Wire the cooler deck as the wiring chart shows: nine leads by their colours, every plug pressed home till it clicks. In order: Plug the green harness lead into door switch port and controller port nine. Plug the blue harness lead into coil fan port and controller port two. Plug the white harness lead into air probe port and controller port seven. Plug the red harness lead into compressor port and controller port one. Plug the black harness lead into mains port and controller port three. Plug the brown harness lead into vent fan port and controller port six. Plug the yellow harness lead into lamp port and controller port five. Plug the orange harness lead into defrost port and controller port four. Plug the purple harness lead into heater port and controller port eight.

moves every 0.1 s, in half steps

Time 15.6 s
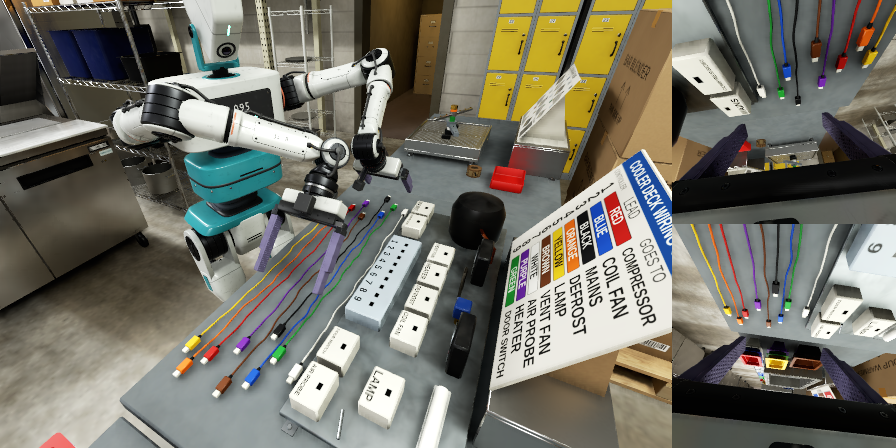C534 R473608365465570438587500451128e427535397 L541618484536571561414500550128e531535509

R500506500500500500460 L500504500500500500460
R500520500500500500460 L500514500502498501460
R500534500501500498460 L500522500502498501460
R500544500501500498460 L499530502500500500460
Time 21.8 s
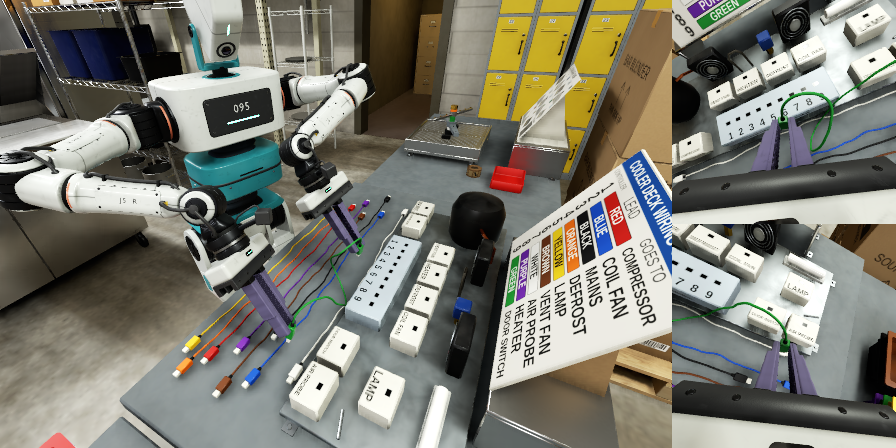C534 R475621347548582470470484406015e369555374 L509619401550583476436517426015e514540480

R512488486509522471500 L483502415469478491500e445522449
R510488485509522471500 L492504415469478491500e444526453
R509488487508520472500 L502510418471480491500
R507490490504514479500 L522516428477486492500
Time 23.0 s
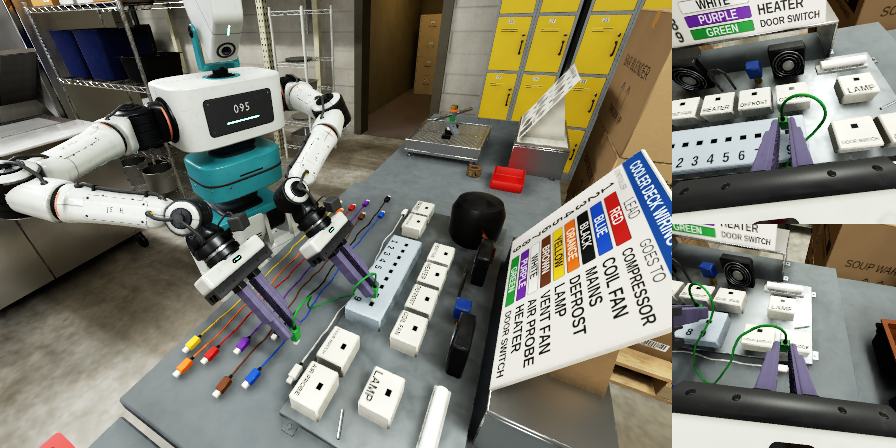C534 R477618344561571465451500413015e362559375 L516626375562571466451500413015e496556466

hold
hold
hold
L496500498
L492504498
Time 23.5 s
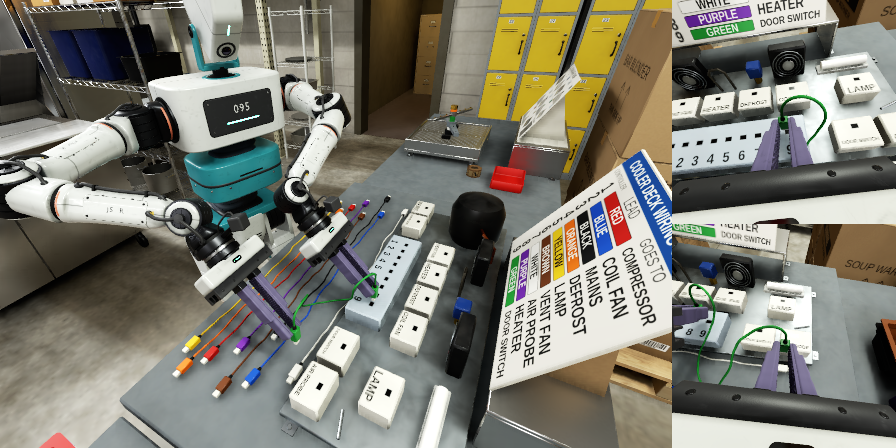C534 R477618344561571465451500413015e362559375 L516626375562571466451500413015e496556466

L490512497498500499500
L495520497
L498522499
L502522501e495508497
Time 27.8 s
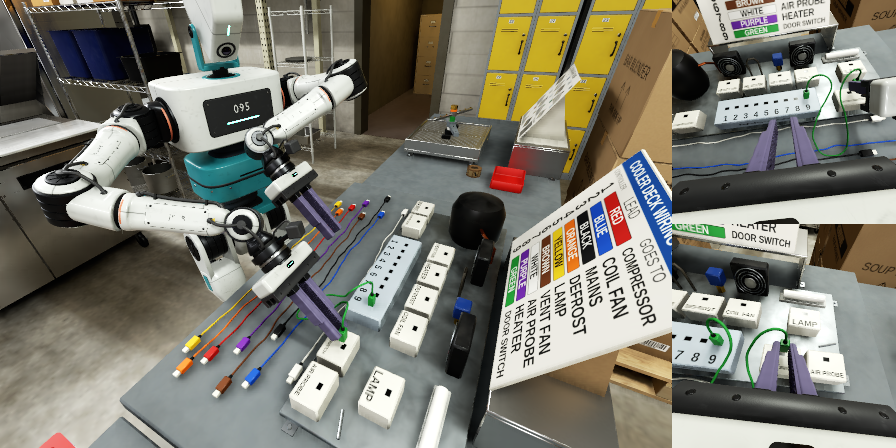C534 R498626349561571465451500413015e383564374 L496608404562570465451500413023e508537476

R500522500
R500522500
R500522500
R499524502
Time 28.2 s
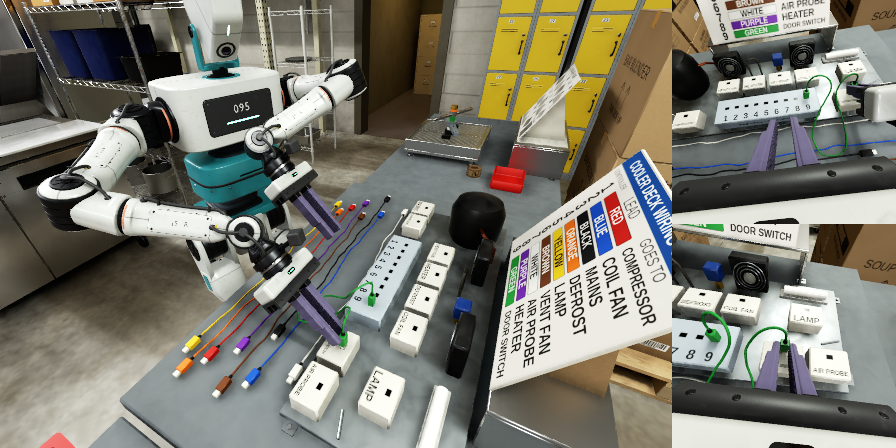C534 R498630349562571465451500413015e383566375 L496608404562570465451500413023e508537476

R500530500
R500530500502500501500
R498530499
R498526499
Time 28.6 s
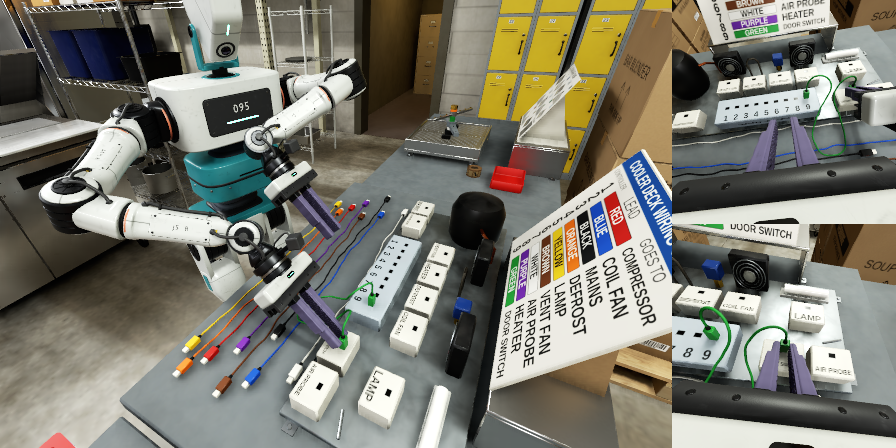C534 R498632349563569465451500413015e383568375 L496608404562570465451500413023e507537476

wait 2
R500514500
R500506500
R500502500
R500500500501500503510
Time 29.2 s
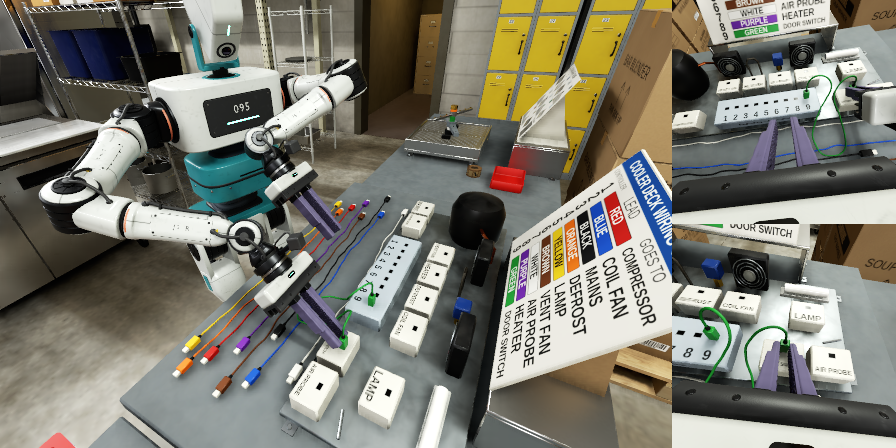C534 R498632349562570465451500413015e383567375 L496608404562571465451500413023e508537476

R500500500500500500503
R498498499500500500500
R495496502 L503500504502500501500
R491490504 L504502509506504501500
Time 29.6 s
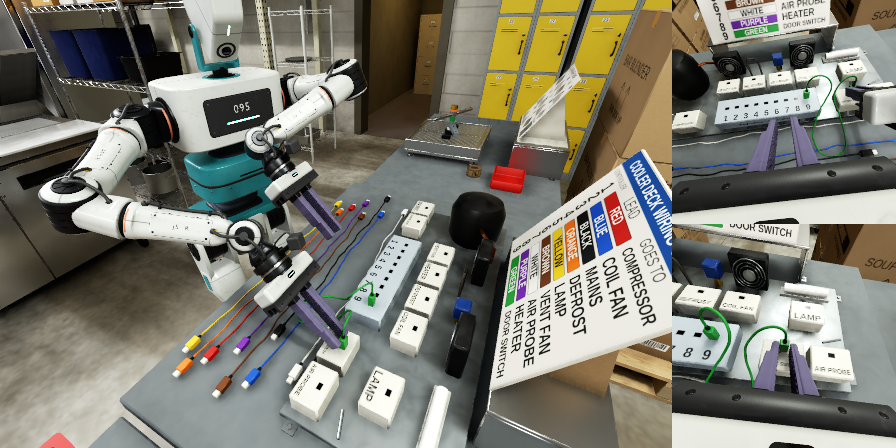C534 R498632349562571465451500413018e383567375 L497608404562571466451501413023e508537476

R481476510499498502500 L509504523514510503500
R471466517499496506500e478472495 L515504537521516507500
R471464517496490516500e487460495 L519504546527520509500
R474470516494484524500e497456496 L522508550529522509500
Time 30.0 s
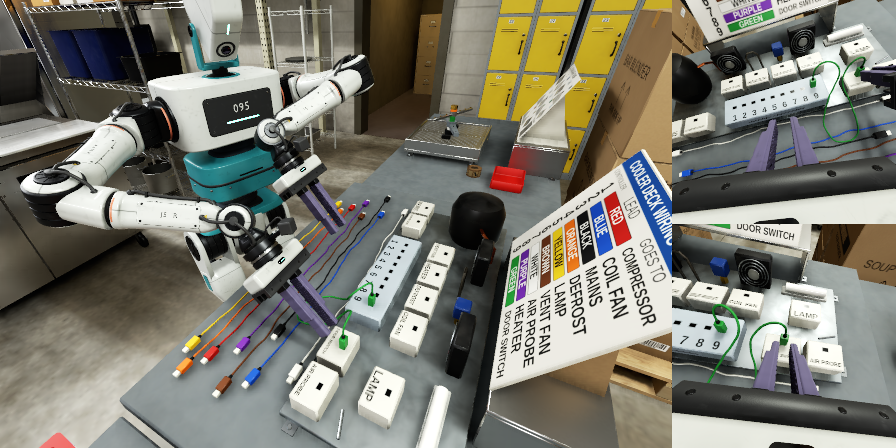C534 R493627351560572466453498412018e379562374 L499609410556577469443509418023e514535482

R477474515494480529500 L523508550529522509500
R478476511493478530505 L522506550531522509500
R478476511492478532500 L522506550531522509500e528492537
R478478511492478532500 L522510552531520509500e522492532
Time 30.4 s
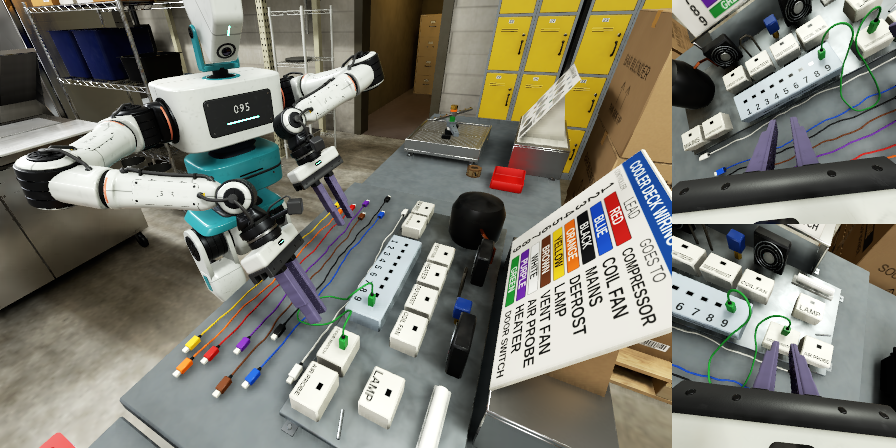C534 R488620354547583471471483406018e382554374 L504611422545587480428523435023e521534491

R478478511492480532500 L522510552532520508500
R477480510492480532500 L523508550532522508500
R472482510492478532500 L522508550529522509500
R469488507492478532500 L522510550529522509500
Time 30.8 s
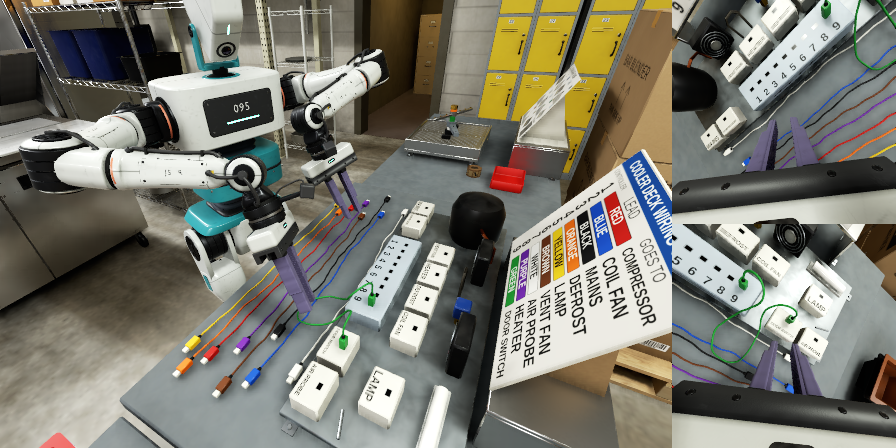C534 R482616357531591472492473404023e387547375 L509613434538592494417531454023e526534498

R469494504492478532500 L522512550531522509500
R468502501492480532500 L523512550531522509500
R470508498493480530500 L522514548531522509500
R471514494493480530500 L522514548532522508500
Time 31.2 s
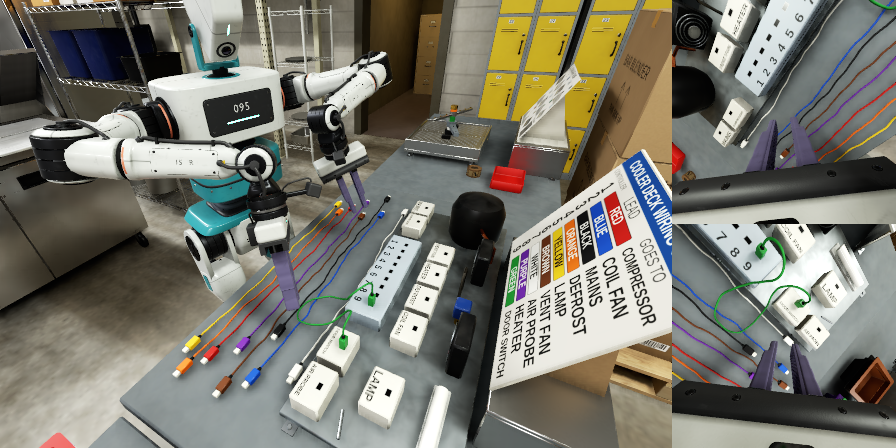C534 R476616357514595470515468406023e391544376 L514615444531594510409533476023e529536502

R472520492492478532500 L522518548532522508500
R474522493492478532500 L523520546529522509500e503504504
R477524492492478532500 L523522546529522509500e502506501
R478524491491478531500 L522522545530522507500
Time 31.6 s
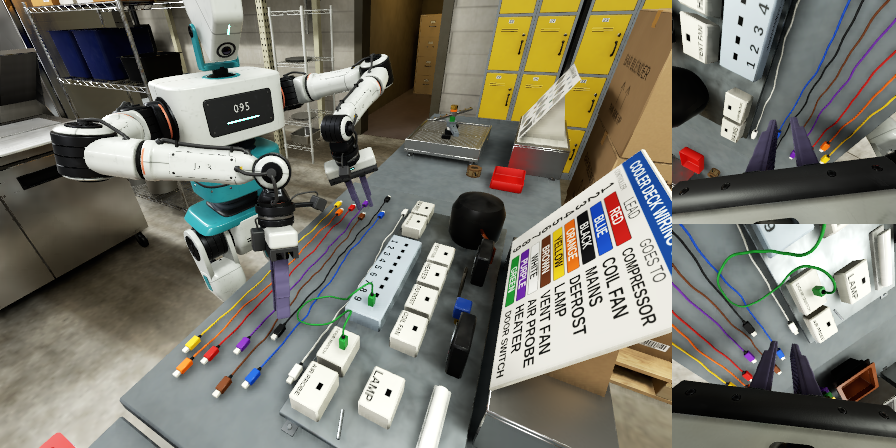C534 R470620356496594466538470412023e398545378 L519619455529592527405530500023e530538503

R478526491491480529500 L523526543532522508500
R480524492493480530500 L522528541531522509500
R480526492492478532500 L522530541529522509500
R480526492491478531500 L522532541529522509500
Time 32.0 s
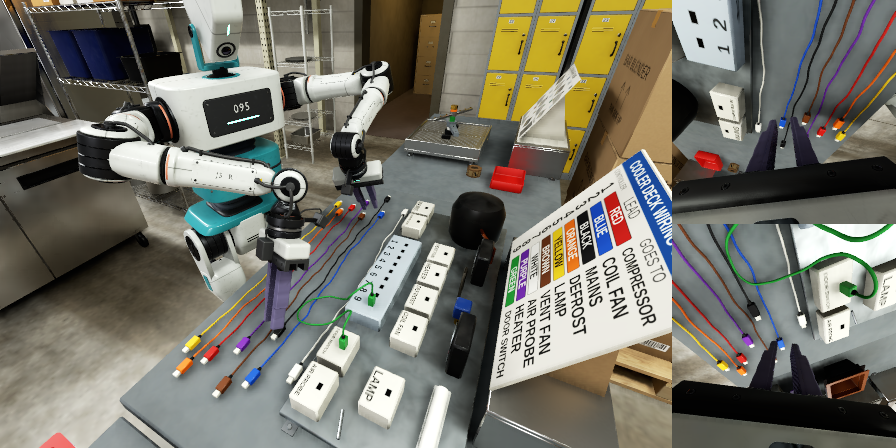C534 R465626354481589459558476422023e405547380 L524625464529586543405521522023e530543502

R484528492491478529500 L523532539529522509500
R486528493493478530500e536512517 L523532539530522507500
R488530489492478532500e539512520 L521532538530522507500
R490528488491480531500 L518530534528520508500
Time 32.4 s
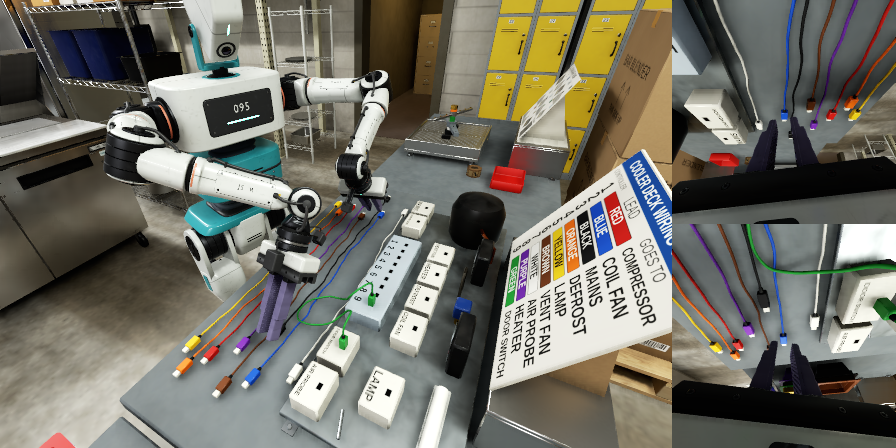C534 R462632352469580450574488434023e413550384 L529633472532576557409508541023e529549499

R491526486492480528500 L514524525520514506500
R491522486494482524500 L508516515512510504500
R492512489496488516500 L503508508506506501500
R496506495498494508500
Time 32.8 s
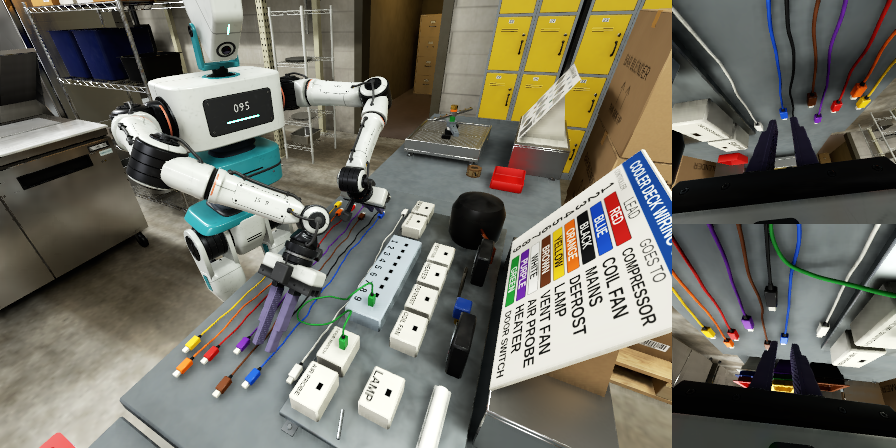C534 R460636349462572442583499444023e419554387 L531636476534571562413500549023e529552497

hold
hold
hold
R497502494 L505502507
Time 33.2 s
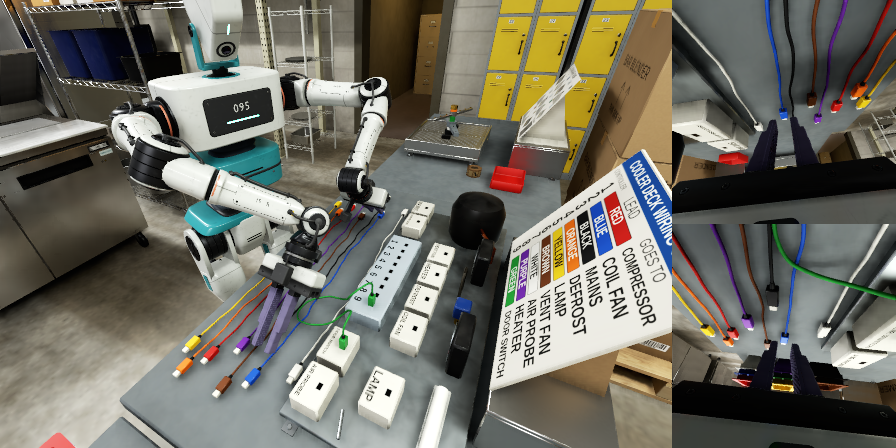C534 R460637349461571441584500445023e419554387 L531636476535570562413500549023e529552497

R490506484 L510506516
R482516470 L517516529
R475526462 L521526538
R480534469 L517534532
